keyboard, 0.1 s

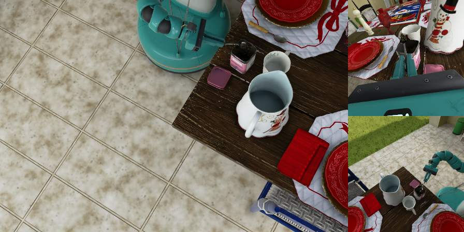R 44 1348 666, 92 34 -20, -21 0 -98, 7. Camera 1488, -9 96 28, 100 9 0

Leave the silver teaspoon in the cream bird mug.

> d7 r4 s5 q1 x7
